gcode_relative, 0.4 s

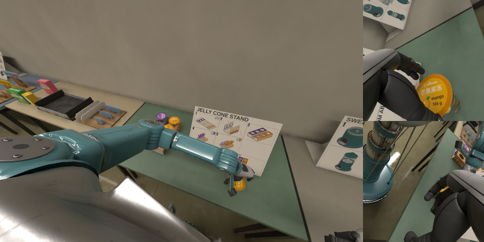R 320 -323 233, 2 -14 -99, -12 98 -14, 42, tips 15 8 118, 15 86 118, 6 44 74. L 411 -64 98, 0 0 -100, -68 74 0, 92, tips 15 7 124, 21 -100 125, 4 -100 125. Base. Head 33 45. Camera 109 44 675, 59 38 -71, 54 -84 0

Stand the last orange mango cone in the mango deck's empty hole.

T2 G91 G1 X-1.0 Y0.0 Z-12.0 A0.0 B0.0 C0.0 S62.7
T2 M100 (thumb) 0.2 -9.0 0.3
T2 M100 (index) 0.0 12.4 0.2
T2 M100 (middle) 0.0 12.7 0.0
